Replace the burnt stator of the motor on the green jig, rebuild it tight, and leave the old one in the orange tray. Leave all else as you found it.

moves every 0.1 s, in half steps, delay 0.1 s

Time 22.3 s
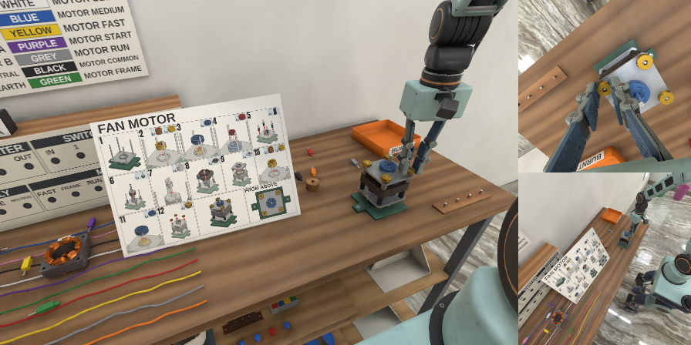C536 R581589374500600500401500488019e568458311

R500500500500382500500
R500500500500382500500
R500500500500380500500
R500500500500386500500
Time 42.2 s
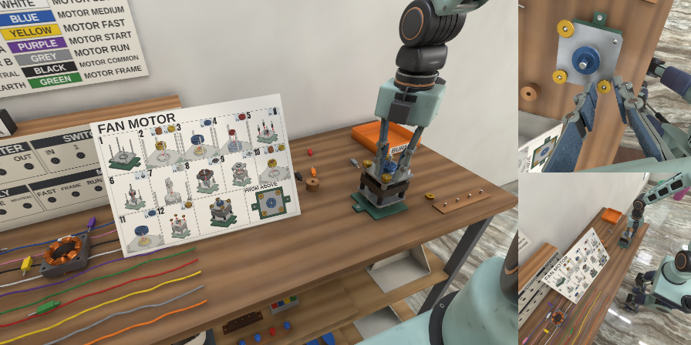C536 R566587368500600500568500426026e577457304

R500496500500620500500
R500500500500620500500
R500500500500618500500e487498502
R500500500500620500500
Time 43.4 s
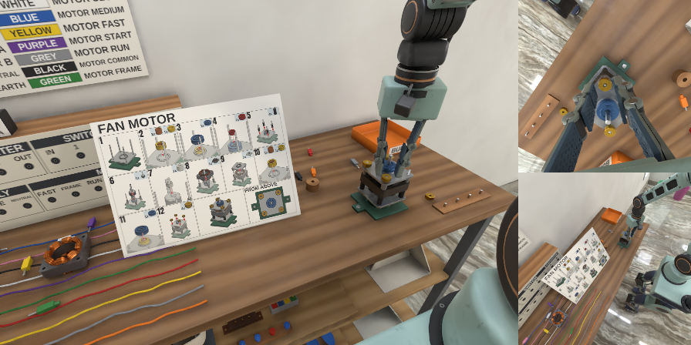C536 R566586368500600500412500548026e562455304

R501500502500618500500
R500500500500618500500
R500500500500620500500
R500500500500620500500e493500500
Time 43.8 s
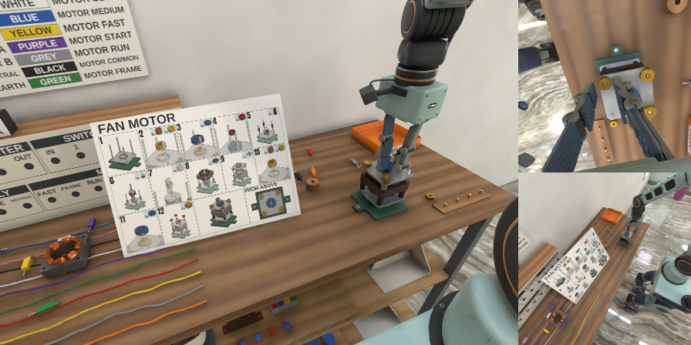C536 R566586368500600500471500596026e560455305

R500500500500620500500
R500500500500618500500
R500500500500618500500
R500500500500616500500
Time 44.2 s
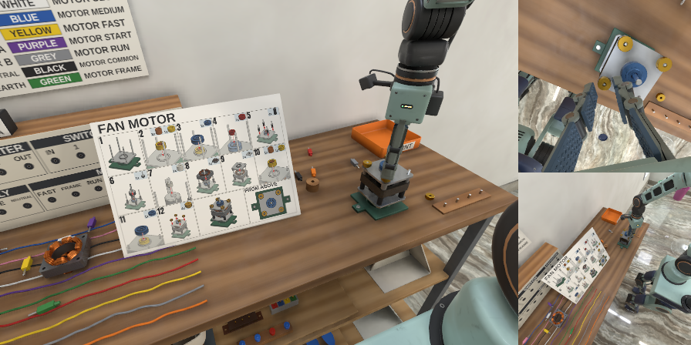C536 R566585368500600500557500582026e557455305

R500500500500612500500
R500508500500586500500
R500524500500540500500
R500526500502510499483
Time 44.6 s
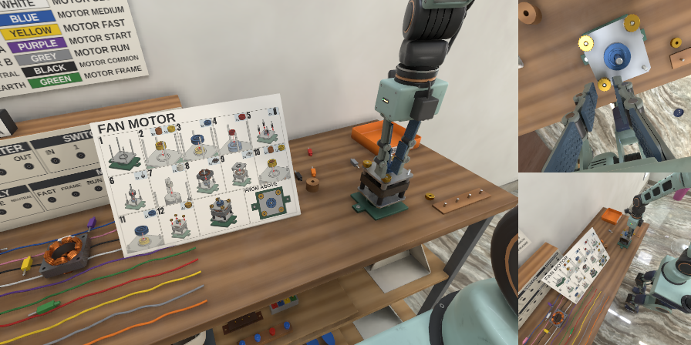C536 R566586368500600500599500517026e554455306

R500514500
hold
hold
hold
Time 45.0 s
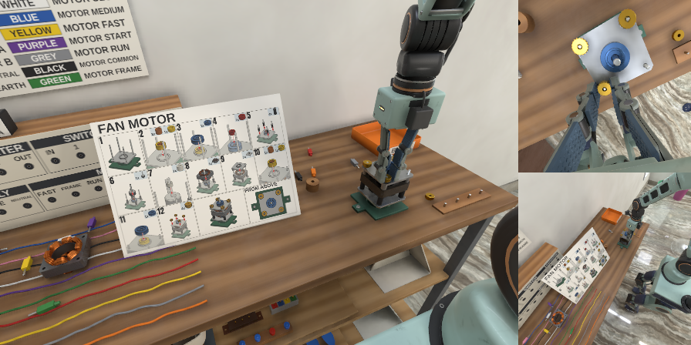C536 R566590368500600501599500512018e554456308

hold
hold
hold
R500500500500450500500
R500500500500400500500
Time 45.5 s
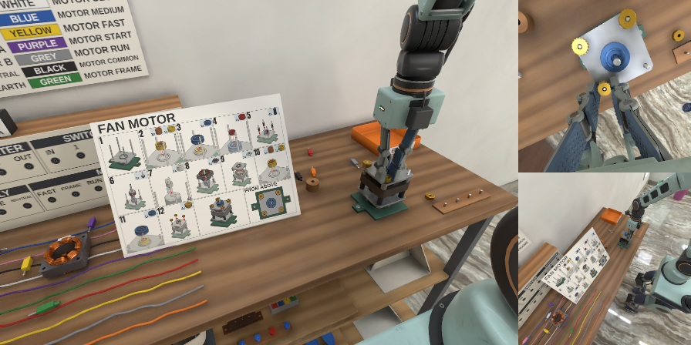C536 R566590368500600501599500512017e554456308

R500500500499384498500
R500500500499382498500e523500499
R500500500500378500500
R500500500500380500500
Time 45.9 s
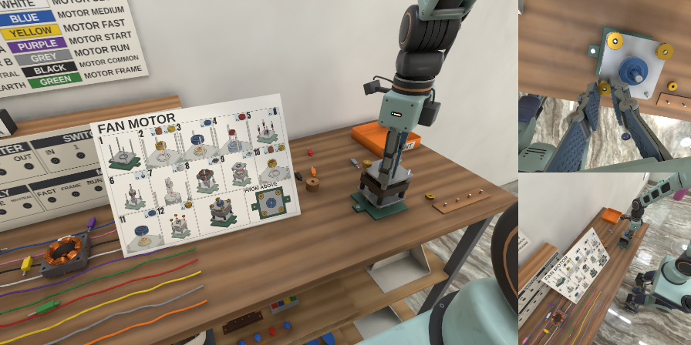C536 R566590368501600500560500580017e558456308

R500500500500382500500
R500500500500382500500
R500500500500384500500
R500500500500384500500
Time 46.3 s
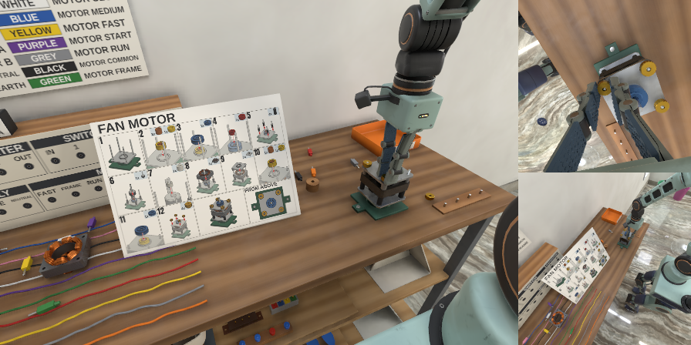C536 R566589368500600500473500596017e562456307

R500500500500380500500
R500500500500380500500
R502500499499380498500e526502499
R502500499499382498500
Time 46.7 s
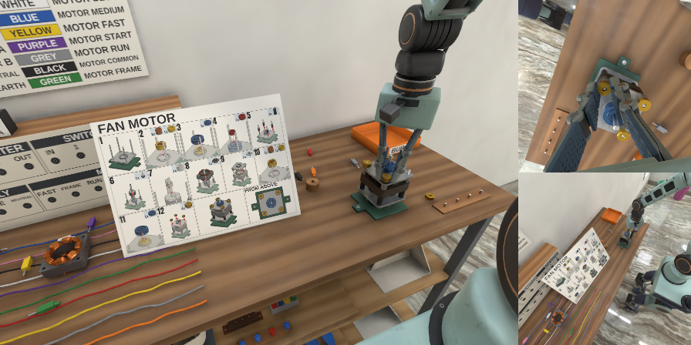C536 R566589368500600500408500539017e565456307

R502500499500382500500
R502500499500382500500
R502502499500382500500
R502502499499382498500
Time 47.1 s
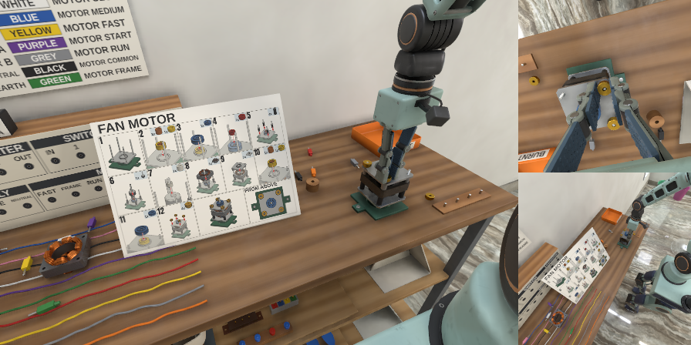C536 R566589368500600500412500452017e571457306

R502502499499382498500
R502502499500382500500e532508498
R502502499500382500500
R502502499500382500500
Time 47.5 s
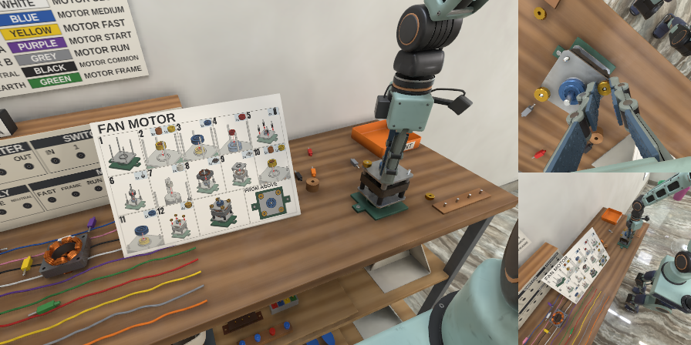C536 R566589368500600500483500402017e576458306

R502502499500382500500
R502502499500382500500
R502502499500386500500e544516502
R502502499500394500515
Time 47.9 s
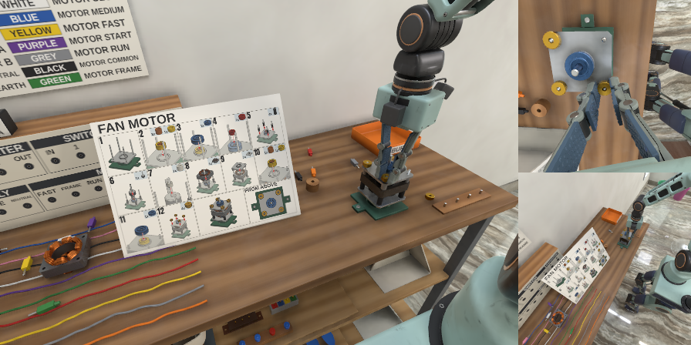C536 R566589368500600500566500425017e583460306

R502502499500436500508
hold
hold
R498498501500508500500
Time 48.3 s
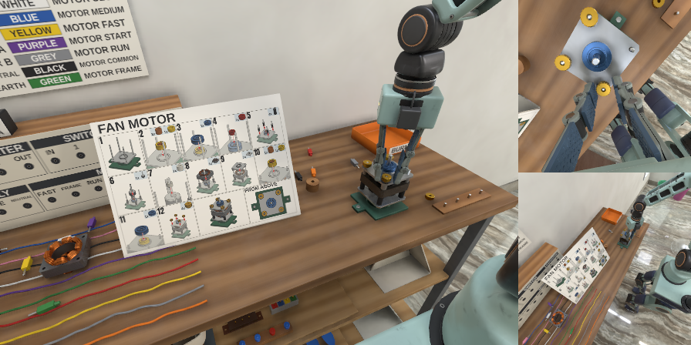C536 R566590368500600500594500466026e589462306

R500490500500550500500
R500482500500596500500
R498480501500616500500
R498484501500620500500
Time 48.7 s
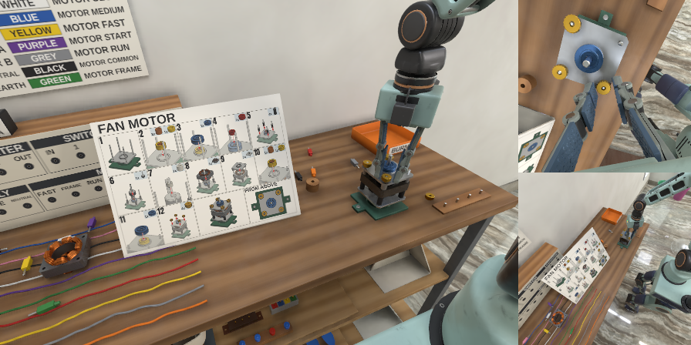C536 R566588368500600500576500435026e585460305

R500492500500620500500
R500498500500620500500
R500500500500620500500
R500500500500616500500
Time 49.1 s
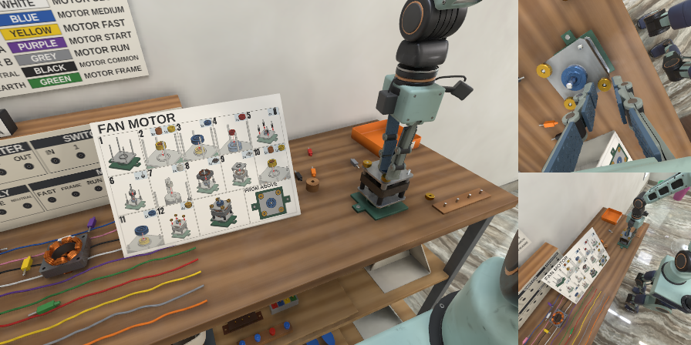C536 R566586368500600500495500400026e576457303

R500500500500618500500e484496501
R500500500500618500500
R503500501500618500500
R500500500500620500500
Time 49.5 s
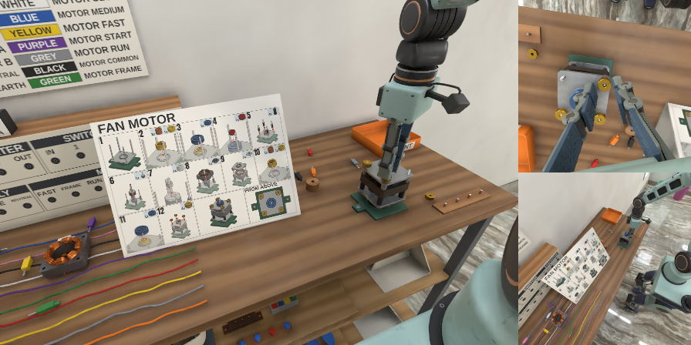C536 R566586368500600500420500441026e571456304

R500500500500620500500
R500500500500620500500
R500498500500616500500
R500500500500620500500
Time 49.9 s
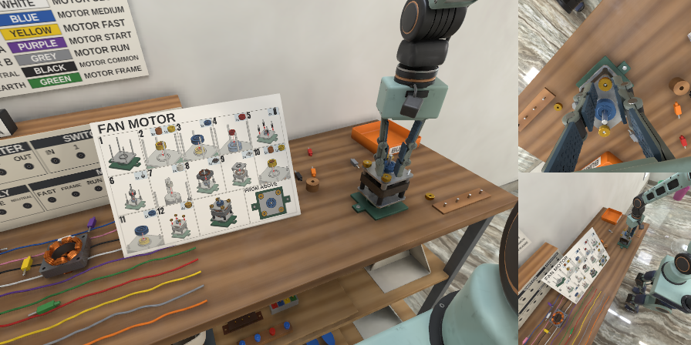C536 R566586368500600500403500526026e566455304

R500500500500618500500
R500500500500618500500
R500500500500618500500e492500498
R500500500500620500500
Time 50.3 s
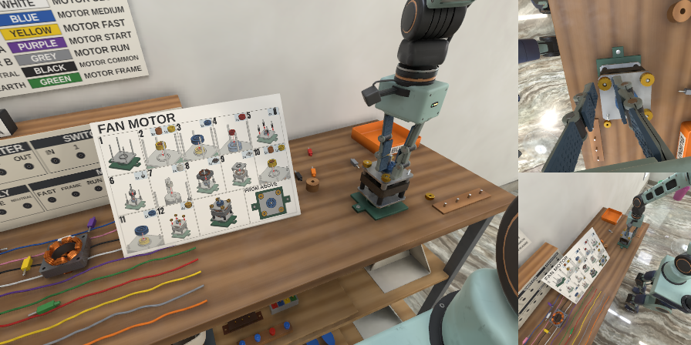C536 R566585368500600500460500592026e563455304

R500500500500620500500
R497500499500620500500
R500500500502620499500
R500500500502618499500
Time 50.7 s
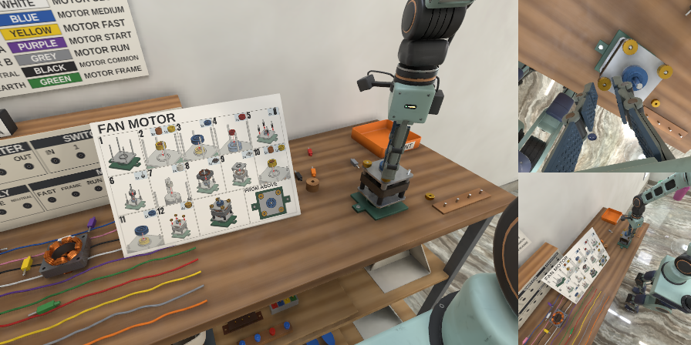C536 R566585368500600500557500582026e559455304

R500500500500616500500
R500502500500604500500
R500516500500564500500
R500528500500522500483
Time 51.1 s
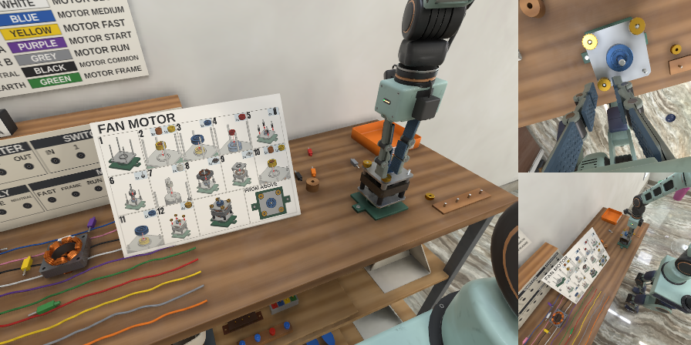C536 R566586368500600500597500522026e557455305

R500522500
hold
hold
hold
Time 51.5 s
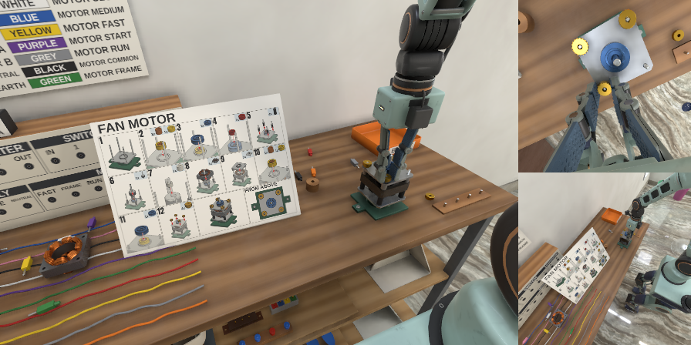C536 R566589368500600500599500512019e556456307

hold
hold
hold
R500500500500450500500e514500500
R500500500500400500500
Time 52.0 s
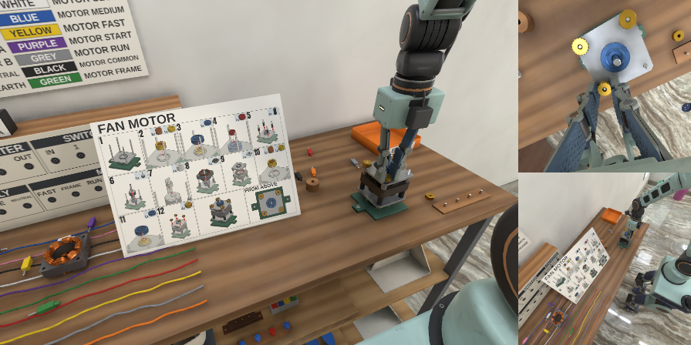C536 R566589368500600500599500513018e556456307

R500500500500382500500
R500500500500382500500
R500500500500382500500
R500500500500382500500
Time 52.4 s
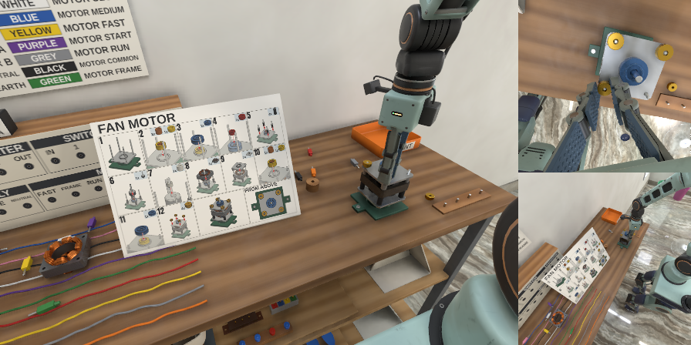C536 R566589368500600500550500587018e561456307

R500500500500380500500
R500500500500380500500e523500499
R500500500500382500500
R502500499500382500500
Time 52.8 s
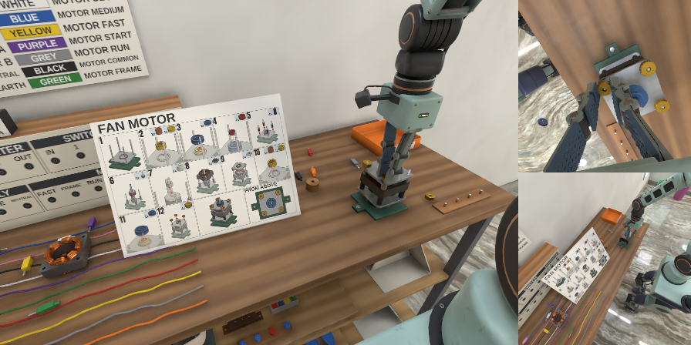C536 R566589368500600500473500596018e564456307

R502500499500382500500
R502500499500384500500
R500500500500382500500e525504498
R502500499500380500500
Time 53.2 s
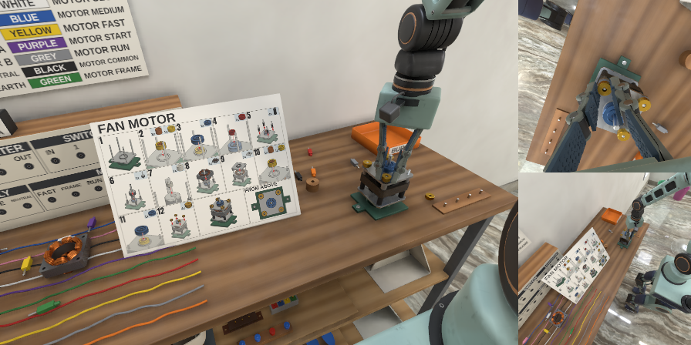C536 R566589368500600500408500540018e568456307

R502500499500380500500
R502500499500380500500
R502500499500382500500e531506499
R502500499500382500500
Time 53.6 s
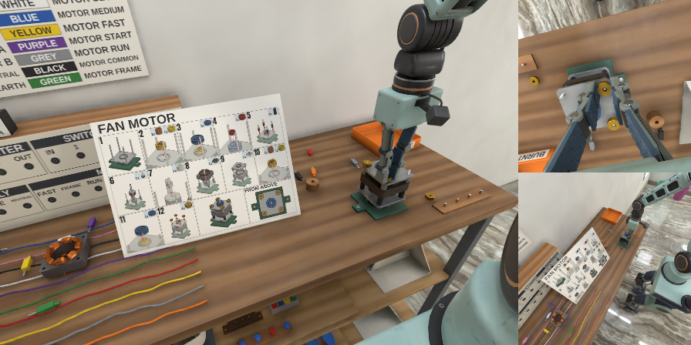C536 R566589368500600500412500452018e574457306

R502500499500382500500
R502502499500380500500
R502502499500382500500e539512500
R502502499500380500500
